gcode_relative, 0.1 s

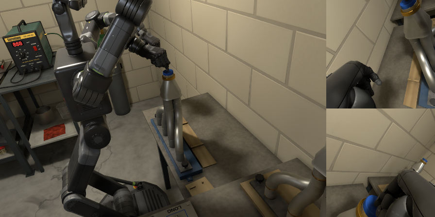R 342 -73 431, 31 -17 -93, 65 -68 34, 0, tips 21 44 80, 17 50 125, 6 44 74, -10 40 66, -23 39 60. L 352 193 396, -2 0 -100, -69 72 2, 36, tips 15 -12 124, 15 -81 125, 6 -44 74, -10 -40 66, -21 -39 59. Base. Camera 69 -1062 876, 19 82 -53, 94 -31 -13

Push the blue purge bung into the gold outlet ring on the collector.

T1 G91 G1 X0.7 Y0.0 Z3.5
T1 M100 (index) 0.1 -1.4 -0.2
T2 G91 G1 X0.5 Y-0.2 Z-0.1
